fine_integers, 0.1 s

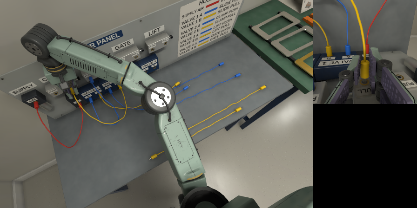R 812 223 230, 3 21 -98, 0 98 21, 13. Base. Camera 338 38 753, 42 -15 -89, -48 -88 -8
81244,22261,22988,119,30945,3247,1268,0,0,0

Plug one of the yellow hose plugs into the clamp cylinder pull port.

82233,22241,22988,128,30929,3243,0,-4,1,0
